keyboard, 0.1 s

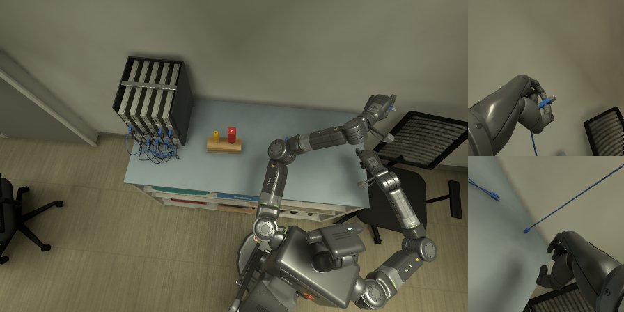R 646 1199 442, 13 92 38, -36 -32 88, 18, tips 17 24 106, 17 70 108, 6 44 74, -10 40 67, -21 39 60. L 607 838 521, 72 61 33, -25 67 -70, 1, tips 19 -34 106, 19 -56 108, 7 -45 63, -10 -43 56, -22 -42 51. Base. Camera 1354, 1 93 36, 100 -1 0

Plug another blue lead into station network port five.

R> a12 r3 w9 i3 q5 l6 L> x1
